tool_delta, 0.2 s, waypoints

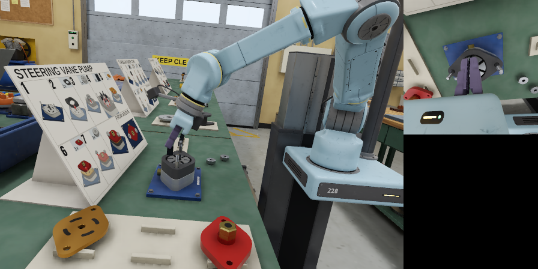R -58 205 623, -40 92 0, 0 0 100, 3. Camera 312, 3 28 96, 100 -9 0

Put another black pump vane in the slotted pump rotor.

R499501504500500500497
